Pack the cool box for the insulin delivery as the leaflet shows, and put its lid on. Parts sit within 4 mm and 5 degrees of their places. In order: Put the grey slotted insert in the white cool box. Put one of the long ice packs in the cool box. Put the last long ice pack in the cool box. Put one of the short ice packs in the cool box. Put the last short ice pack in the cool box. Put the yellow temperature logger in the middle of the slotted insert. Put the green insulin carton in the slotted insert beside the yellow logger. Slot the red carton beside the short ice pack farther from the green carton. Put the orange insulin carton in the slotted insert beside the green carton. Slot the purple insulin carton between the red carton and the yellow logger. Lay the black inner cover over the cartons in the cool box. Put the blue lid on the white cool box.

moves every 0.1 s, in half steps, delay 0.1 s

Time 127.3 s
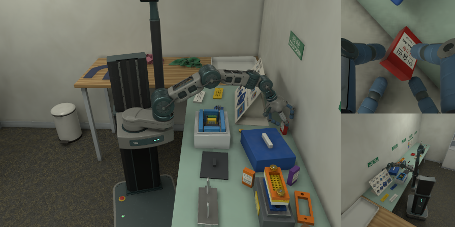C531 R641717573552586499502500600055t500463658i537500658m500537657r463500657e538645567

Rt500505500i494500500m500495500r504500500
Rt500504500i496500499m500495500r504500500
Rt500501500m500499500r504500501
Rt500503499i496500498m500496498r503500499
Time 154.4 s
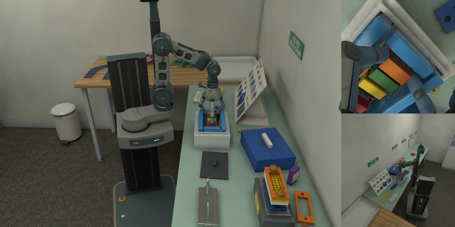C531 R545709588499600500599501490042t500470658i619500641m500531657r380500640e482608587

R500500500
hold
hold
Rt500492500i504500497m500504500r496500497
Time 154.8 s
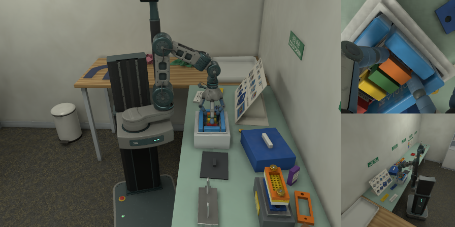C531 R545709588500600500599500490042t500469658i619500641m500531657r380500640e482608587

Rt500489500m500506500
Rt500489499m500507500
Rt500489500i504500497m500508500r497500497
Rt500490501m500509501
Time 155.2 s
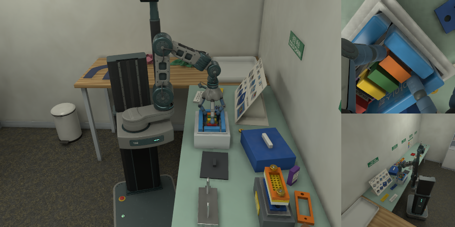C531 R545709588500600500599500490049t500464656i622500639m500532656r376500637e482608587

Rt500492504i503500497m500509503
Rt500497504m500506503
Rt500501504m500504503
Rt500501503
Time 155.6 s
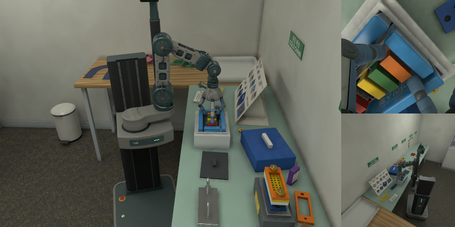C531 R545709588499600500599501490050t500464658i623500638m500533657r377500638e482608587

Rt500501502
Rt500500501m500502502
Rt500499497
Rt500494497m500502501
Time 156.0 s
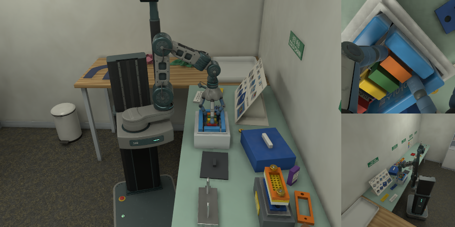C531 R545709588500600500599500490047t500467660i622500639m500533658r377500638e482608587

R500496500t500493497m500502500
R500484500t500493497m500503499
R500468500t500495498m500503498
R500458500t500499501m500501498
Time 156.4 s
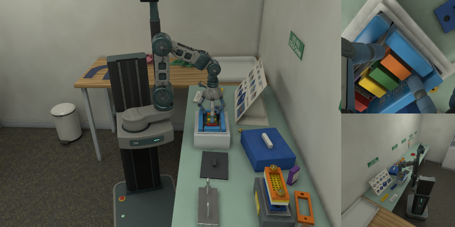C531 R545707588499600500599501490055t500461655i622500639m500535658r377500638e481608587

R500464500t500504503m500499500
R500482500t500505502
Rt500504501
hold
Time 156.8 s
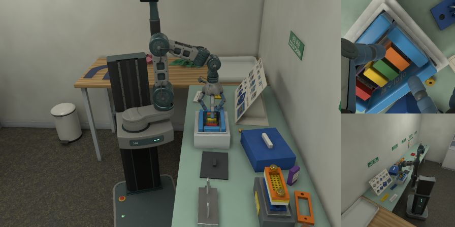C531 R545701588500600500599500490051t500464657i622500639m500534657r377500638e478608586

Rt500501500
R498498495t500494500i473500516m500507500r527500516
R496494467501504498500i459500519r541500519
R491488433501506498500i462500516r538500516e486500488
R486484406500508500500i475500507m500503500r526500507
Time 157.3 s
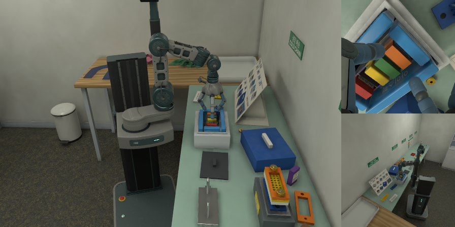C531 R545700586500600500599500489059t500460658i603500651m500539657r397500651e478608585

R483480398500510500500i484500502r517500502
R486484406500510500500i487500501r514500501
R490490421500510500500i488500500r512500500
R495496455i489500500r512500500
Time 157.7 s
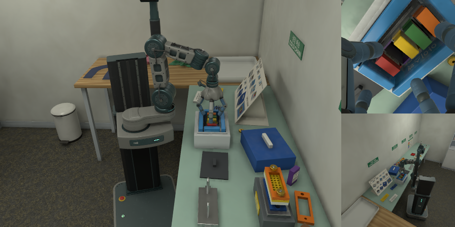C531 R542697565500600501598500482063t500459658i575500658m500541657r426500658e475608581

Ri489500500r511500500
R498500499i489500500r512500500
Ri489500500r512500500
Ri489500500r512500500
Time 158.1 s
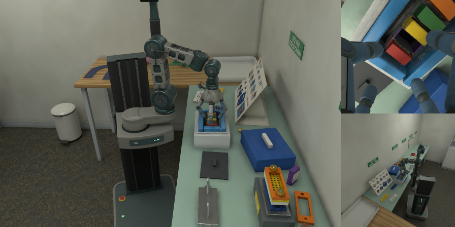C531 R541696560501600501598500480064t500459658i562500658m500541657r439500658e475608579

Ri488500500r512500500 B501500498
Ri488500500r512500500 B505500492
Ri489500500r505500500 B511500481
Ri494500500r505500500 B518500470
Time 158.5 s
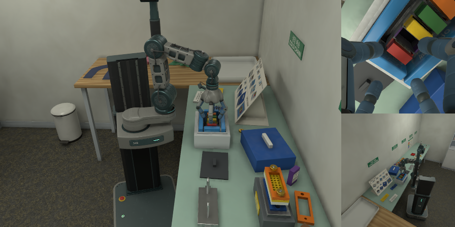C531 R541696558500600500598500479064t500459658i549500658m500541657r453500658e475608578

R500500496i496500500 B524499460
B529499451
B534498444
B538498439
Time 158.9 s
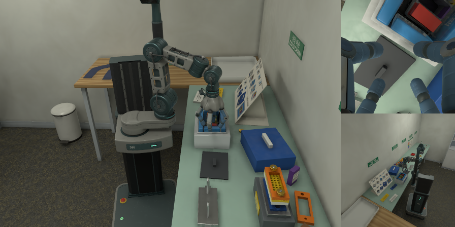C531 R538696536500600500595500468064t500459658i542500658m500541657r458500658e475608564

B542497433
B545497428
B547497425
R496498498 B548497424
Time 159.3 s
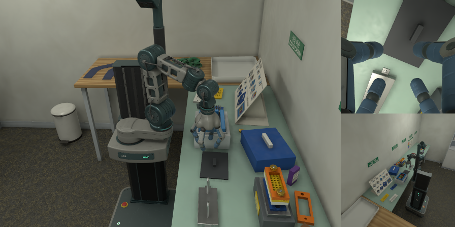C531 R527696498500600500586500449064t500459658i541500658m500541657r458500658e471608538

B548496422
R498500499 B548496422
B547496426
B545497431
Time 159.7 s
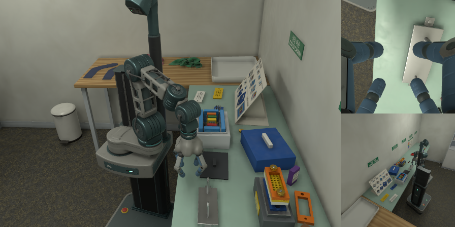C531 R503696457501600500571500430064t500459658i541500658m500541657r458500658e459608510

B541497435
B538497440
B534498446
B529498456
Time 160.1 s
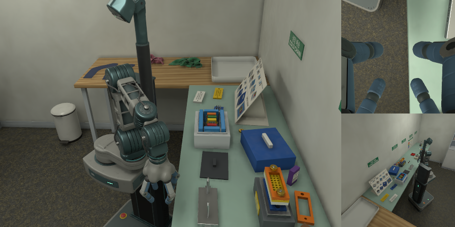C531 R476696427501600500555500416064t500459658i541500658m500541657r458500658e444608488

B523499464
R503498504 B517499473
B511499482
B505499491
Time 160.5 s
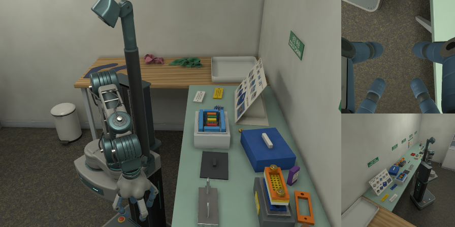C531 R458696413501600500545500411064t500459658i541500658m500541657r458500658e433608477

B501499499
B501499505
R502500501 B503499510
B504499516
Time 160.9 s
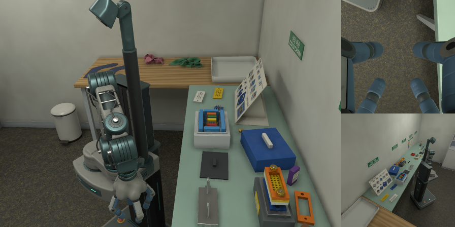C531 R457696412501600500544500410064t500459658i541500658m500541657r458500658e432608476

R500500500 B505499522
B506499528
R500500500 B507499533
B509500538
